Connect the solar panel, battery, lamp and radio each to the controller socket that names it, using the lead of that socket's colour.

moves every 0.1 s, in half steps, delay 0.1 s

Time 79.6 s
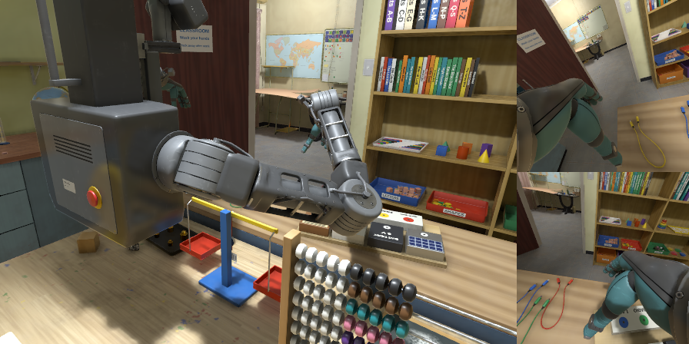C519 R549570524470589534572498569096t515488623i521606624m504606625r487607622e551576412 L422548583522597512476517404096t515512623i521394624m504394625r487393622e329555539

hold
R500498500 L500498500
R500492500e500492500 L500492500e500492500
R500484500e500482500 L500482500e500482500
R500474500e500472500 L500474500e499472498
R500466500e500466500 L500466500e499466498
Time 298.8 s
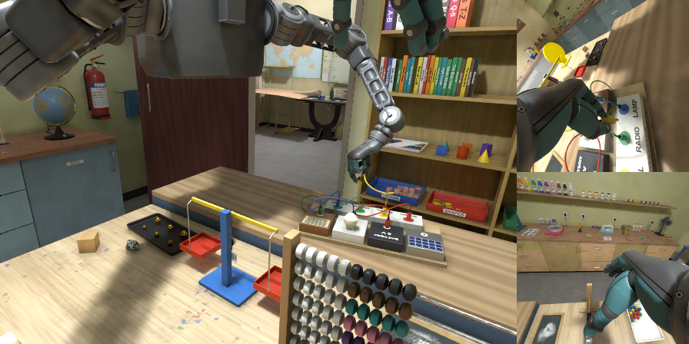C519 R531493343539589522553498415096t515488623i521606624m504606625r487607622e422499364 L589595510508599486599494511001t515464624i516442625m507455563r490457555e582483573

L571502422466488495500
L572502421466488495500e518522464
L572502421464488496500
L571508424464488496500
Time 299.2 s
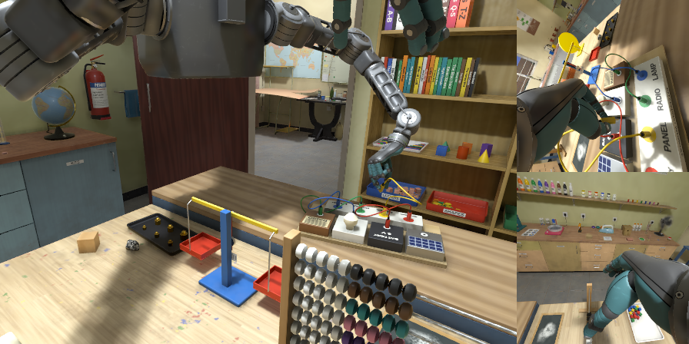C519 R531493343539589522553498415096t515488623i521606624m504606625r487607622e422499364 L603595493512593464598495521001t515464624i516442625m507455563r490457555e586488567

L564518432464488496500
L562532440466486495500
L559548448466486495500
L551560459467488496500
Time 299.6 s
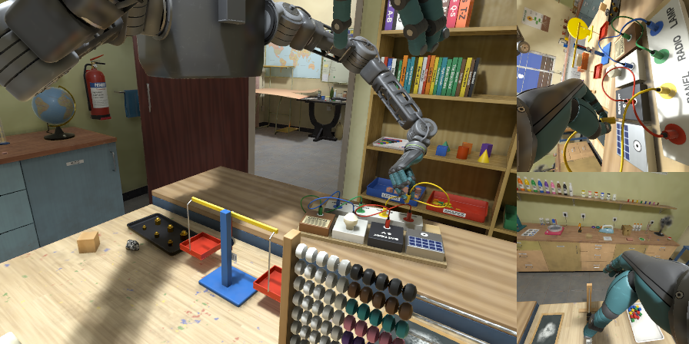C519 R531493343539589522553498415096t515488623i521606624m504606625r487607622e422499364 L617597478518581444596499530001t515464624i516442625m507455563r490457555e588496558

L541562466471490496500
L530556476478492496500
L519546484t503484494m500500499r500499500
L509534491495498498500
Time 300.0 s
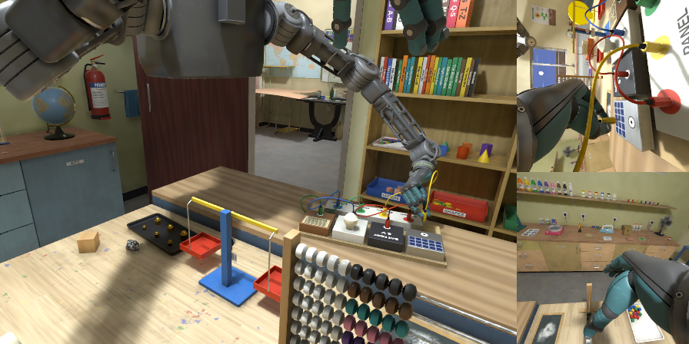C519 R531493343539589522553498415096t515488623i521606624m504606625r487607622e422499364 L626608470524568431593504536001t515464624i516442625m507455563r490457555e586512545

L504522494
L501512497
L500506500
hold
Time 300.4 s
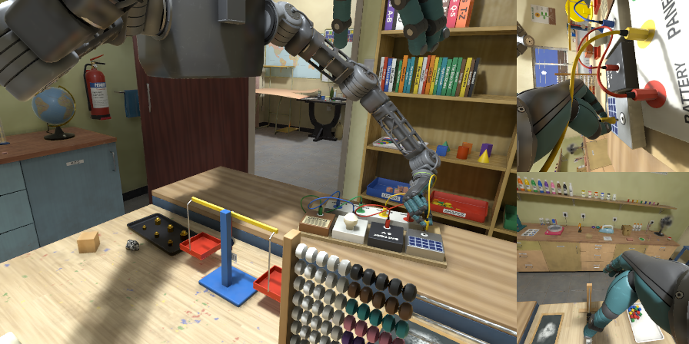C519 R531493343539589522553498415096t515488623i521606624m504606625r487607622e422499364 L627613469525566429593504537001t516464624i516441625m507455563r490457555e584517539

hold
hold
L501504497505500502500
L500506496511500504500
L500506496
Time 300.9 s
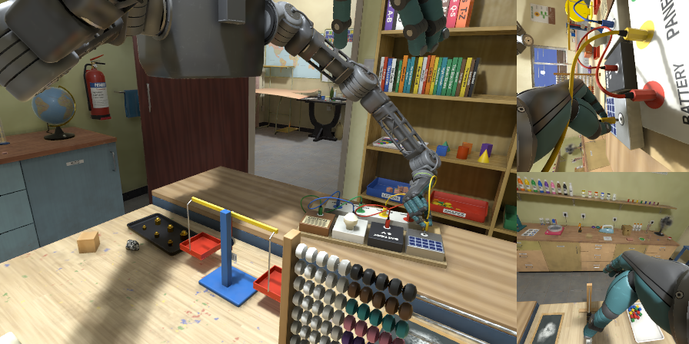C519 R531493343539589522553498415096t515488623i521606624m504606625r487607622e422499364 L627614469525568431593504537001t516464624i516441625m507455563r490457555e584517539

L499502498504500500500
hold
hold
hold
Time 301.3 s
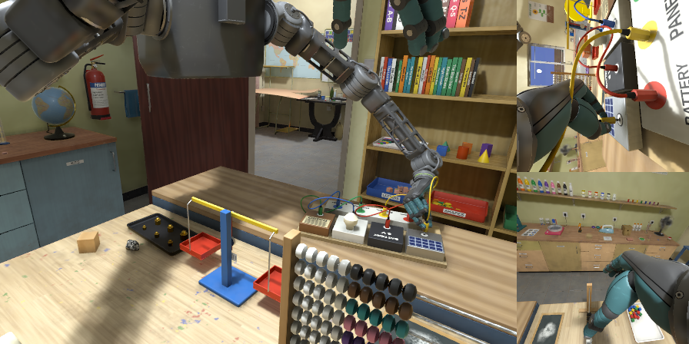C519 R531493343539589522553498415096t515488623i521606624m504606625r487607622e422499364 L627615468525570433593503537001t516464624i516441625m507455563r490457555e585517538

hold
L501502502
L501504502501500502500
L500506500
L499508498
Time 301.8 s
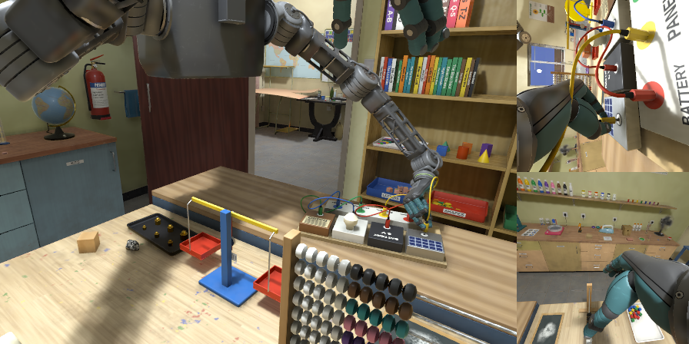C519 R531493343539589522553498415096t515488623i521606624m504606625r487607622e422499364 L627615469524570433593503537001t516464624i516441625m507455563r490457555e584517538

L499508498
L500510500
L499510503
L499510503
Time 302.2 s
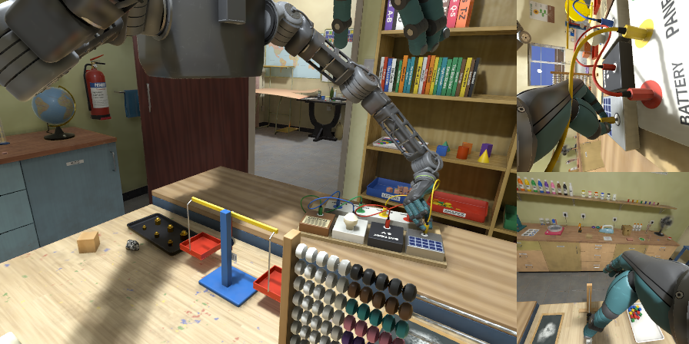C519 R531493343539589522553498415096t515488623i521606624m504606625r487607622e422499364 L627616468524570433593504537001t515464624i516441625m507455563r490457555e584518536

L499510503500500500500
hold
hold
hold
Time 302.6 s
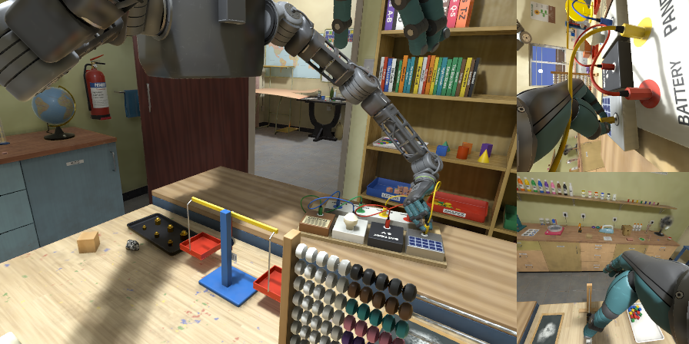C519 R531493343539589522553498415096t515488623i521606624m504606625r487607622e422499364 L627617468524570432593504537001t515464624i516441625m507455563r490457555e583519535

hold
hold
L497508504
L496508506
hold
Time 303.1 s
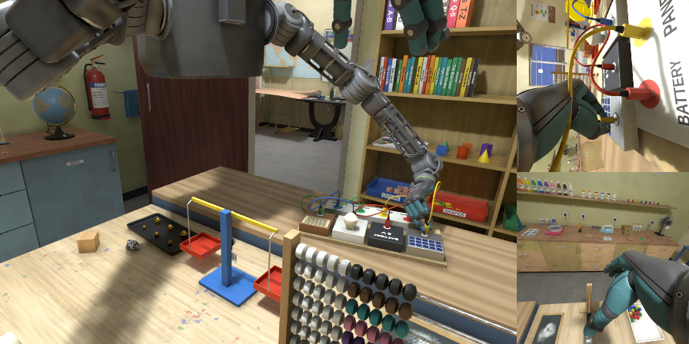C519 R531493343539589522553498415096t515488623i521606624m504606625r487607622e422499364 L627617468524570432593504537001t515464624i516441625m507455563r490457555e583519535

Lt505485495
hold
hold
Lt502492497i501509497
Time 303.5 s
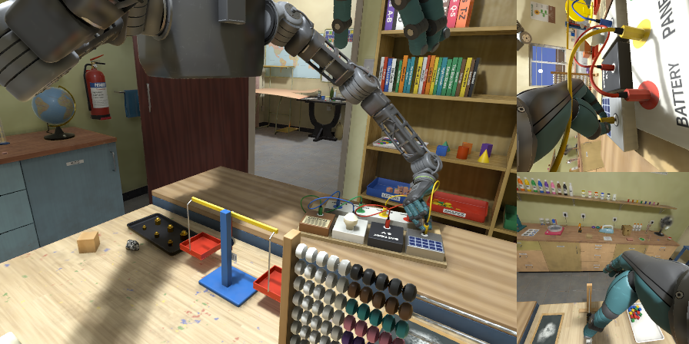C519 R531493343539589522553498415096t515488623i521606624m504606625r487607622e422499364 L627617469524570432593504537001t515464624i516441625m507455563r490457555e583519535

Lt499500500i500500501
Lt500502500i500498500
Lt500504500i500496500
Lt501506500i500495499m500500502r500501502
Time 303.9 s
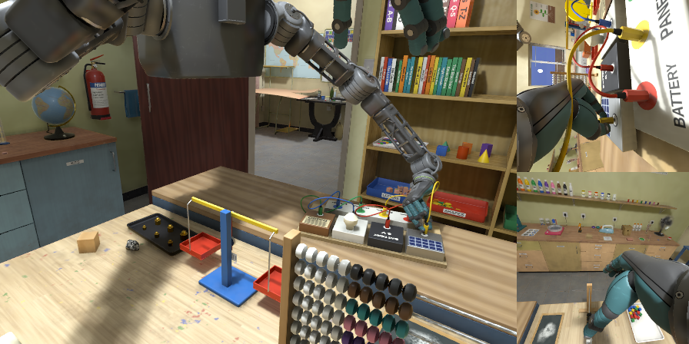C519 R531493343539589522553498415096t515488623i521606624m504606625r487607622e422499364 L627617469524570433593504537003t514465624i516439626m507455562r490457555e583520535

Lt501506500m500503504r500501505
Lt500504501i499498500m500501507r500501506
Lt500501500m499500506r500501505
L502496499m499500504r500501505
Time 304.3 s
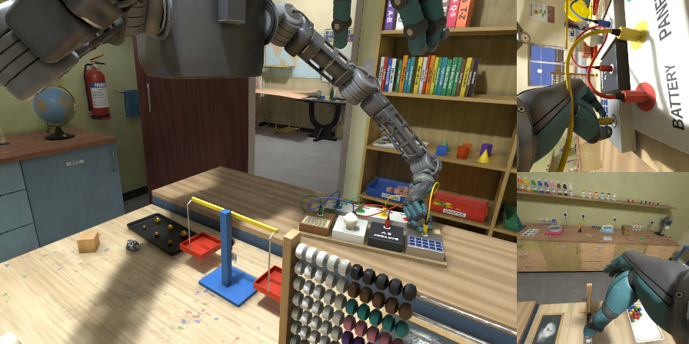C519 R531493343539589522553498415096t515488623i521606624m504606625r487607622e422499364 L627618469524570433593504537011t515472624i516435625m507457567r490458560e583520535

L502494499m500500502r500502504
L502486499m500500502r500501503
L499478498m500500502
L499474498m500500502r500500501
